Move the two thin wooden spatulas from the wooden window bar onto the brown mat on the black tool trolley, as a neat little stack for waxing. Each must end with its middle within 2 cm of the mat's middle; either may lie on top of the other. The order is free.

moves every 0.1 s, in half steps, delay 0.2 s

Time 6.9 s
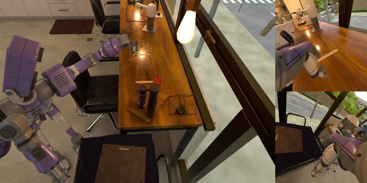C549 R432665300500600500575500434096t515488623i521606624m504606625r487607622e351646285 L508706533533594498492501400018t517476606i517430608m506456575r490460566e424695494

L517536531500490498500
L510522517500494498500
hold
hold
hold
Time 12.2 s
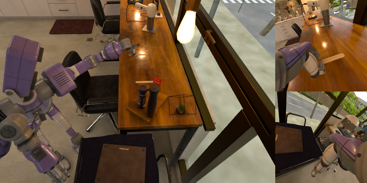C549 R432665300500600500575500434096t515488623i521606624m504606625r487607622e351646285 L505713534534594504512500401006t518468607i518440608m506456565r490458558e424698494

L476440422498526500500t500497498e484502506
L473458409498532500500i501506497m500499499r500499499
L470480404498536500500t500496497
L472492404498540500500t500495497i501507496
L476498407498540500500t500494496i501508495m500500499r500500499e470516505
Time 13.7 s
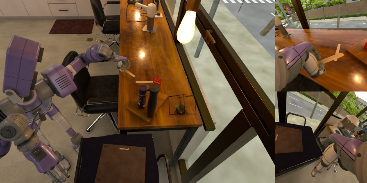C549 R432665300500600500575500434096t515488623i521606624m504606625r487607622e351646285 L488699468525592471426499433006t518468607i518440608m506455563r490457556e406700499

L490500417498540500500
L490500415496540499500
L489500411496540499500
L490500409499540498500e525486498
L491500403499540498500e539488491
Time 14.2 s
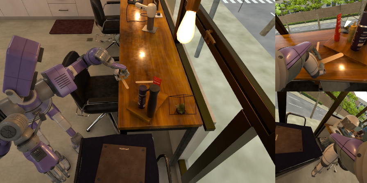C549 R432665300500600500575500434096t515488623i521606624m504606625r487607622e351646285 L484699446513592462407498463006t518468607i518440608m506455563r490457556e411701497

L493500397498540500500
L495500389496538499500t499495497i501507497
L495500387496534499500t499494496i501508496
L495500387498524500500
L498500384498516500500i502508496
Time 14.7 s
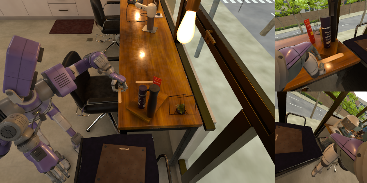C549 R432665300500600500575500434096t515488623i521606624m504606625r487607622e351646285 L481699418500591458400499498006t518468607i518440608m506455563r490457556e423696495

L500500386
L501500387
L503500387
L508500386
L510500387
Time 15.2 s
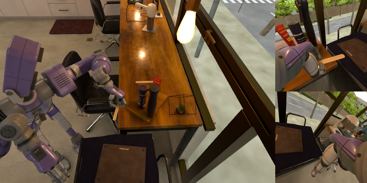C549 R432665300500600500575500434096t515488623i521606624m504606625r487607622e351646285 L481699388496591458400499508006t518468607i519440608m506455563r490457556e444681484

L513500384
L516498388e552454398
L518500385
L520506386
L523512392
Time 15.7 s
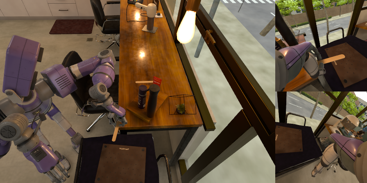C549 R432665300500600500575500434096t515488623i521606624m504606625r487607622e351646285 L483699358496591458400499508006t518468607i519440608m506455563r490457556e461663459

L522534403
L524558411e517516414
L521570431e515536432
L517570449e511540447
L513558464
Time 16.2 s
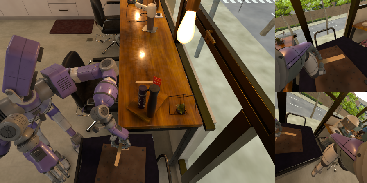C549 R432665300500600500575500434096t515488623i521606624m504606625r487607622e351646285 L489708331496591458400499508006t518468607i519440609m506455563r490457556e468659431

L510544476
L507524489
Lt500497498i500506497
Lt501499498i500504497
L500498500m500500501r500500501
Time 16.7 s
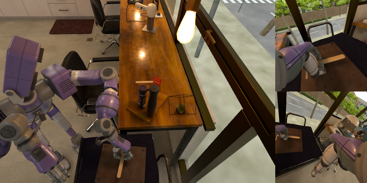C549 R432665300500600500575500434096t515488623i521606624m504606625r487607622e351646285 L491720324496591458400500508006t518468607i519440609m506455563r490457556e469666421

L500500500i501504498
L501504502t499498499
L503508505
L501510502
L500512502
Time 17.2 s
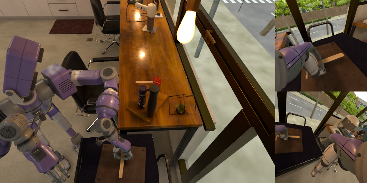C549 R432665300500600500575500434096t515488623i521606624m504606625r487607622e351646285 L491720324496591458400500508006t519468606i519440608m506455564r490457557e469666422

L500512500
L500512500
L500512500
L500512500
L500510500
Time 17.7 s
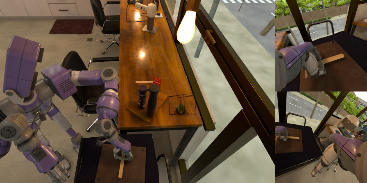C549 R432665300500600500575500434096t515488623i521606624m504606625r487607622e351646285 L491723325496591458400500508006t518468607i519440608m506455564r490457557e469667422

L500508500
L500508500
L500508500
L500508500
L500500500t500498498i500505498m500500501r500501501
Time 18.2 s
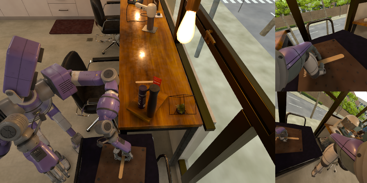C549 R432665300500600500575500434096t515488623i521606624m504606625r487607622e351646285 L491726325497591458400500508006t518468607i519440608m506455564r490457557e469668421

hold
Lm501500500r500500499
Lm500500499r500499499
hold
hold
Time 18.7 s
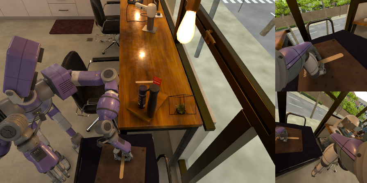C549 R432665300500600500575500434096t515488623i521606624m504606625r487607622e351646285 L491726325497591458400500508006t519468607i518440608m507455565r490458557e469668421

Lt500498499i501503499
Lt500499500i500501500
Lt500501500i500499500
Lt500502500i500498500
Lt500503501i499497500
Lt500503500i499496500
Li499496500
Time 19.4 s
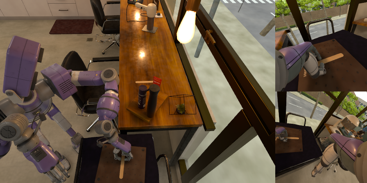C549 R432665300500600500575500434096t515488623i521606624m504606625r487607622e351646285 L491726325497591458400500508007t519469607i518439608m506455564r490457557e469668421

hold
L500498500t499503499i499494500m500500501r500501501
L500492500t499504500i499492500m500501505r500502504
L500482500m500501507r500502506
L500472500t499502500i500498500m500501507r500502506
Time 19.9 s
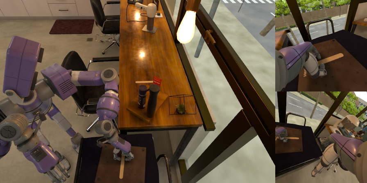C549 R432665300500600500575500434096t515488623i521606624m504606625r487607622e351646285 L491726325496591458400500508012t519472606i517434608m506455564r490457557e469668421

L499462504i500501500m500500505r500501505
L491452512500498500500i500502500m500500504
L481444526500494500500r500500502
L470430544500488500500
L464426561500484498500r500500501
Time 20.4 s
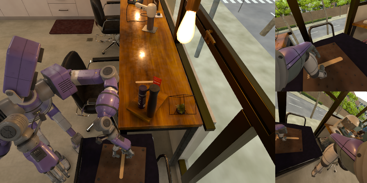C549 R432665300500600500575500434096t515488623i521606624m504606625r487607622e351646285 L491717326497591458400500507018t517476606i517430608m506457573r490460565e469664423

L460442579500478498500e490478555
L461464591500474500500e489488559
L465482600500470500500e489498561
L470496604500466500500e489504561
L480502606500464500500e487510561
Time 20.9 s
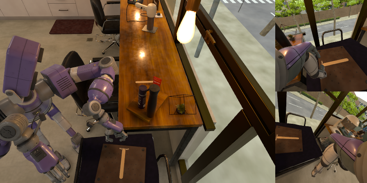C549 R432665300500600500575500434096t515488623i521606624m504606625r487607622e351646285 L482702343505590457400501491018t517476606i517430608m506457574r490460566e466658436

L487502608500462500500e484514562
L496502608500460500500
L503502604500462500500
L508502599502462500500
L515502598502462500500
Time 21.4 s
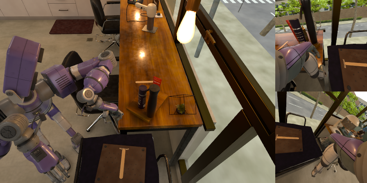C549 R432665300500600500575500434096t515488623i521606624m504606625r487607622e351646285 L478701371520589459409501459018t517476606i517430608m506457574r490460566e463661453

L519502598500460500500
L523502590500462500500
L520500569500470498500
L517502554500476498500
L517502548500478500500e483512525
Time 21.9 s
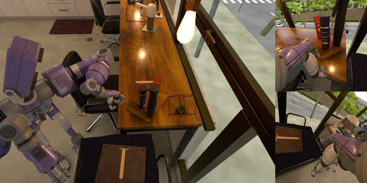C549 R432665300500600500575500434096t515488623i521606624m504606625r487607622e351646285 L482701397532589468428501431018t517476606i517430608m506457574r490460566e456668468

L517500546500480500500e480500524
L516498541500482498500e480494522
L517500537500484498500e483498518
L517500537500484500500e484498515
L516500537500484500500e484494515
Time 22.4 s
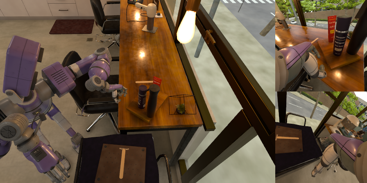C549 R432665300500600500575500434096t515488623i521606624m504606625r487607622e351646285 L487701410538589474442501419018t517476606i517430608m506457574r490460566e451670475

L517500539500484500500e484498516
L519500540500482500500e484494516
L521500540500482500500e482482516
L522500545502482499500e475460516
L524500551500480498500e467442516
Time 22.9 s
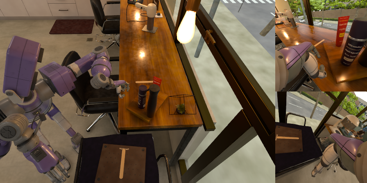C549 R432665300500600500575500434096t515488623i521606624m504606625r487607622e351646285 L492701420542588479455501411018t517476606i517430608m506457574r490460566e447670479

L536500569500472500500e466440514
L549500584500466500500e470454511
L556500590500466500500
L559506587499468498500
L558520582499470498500
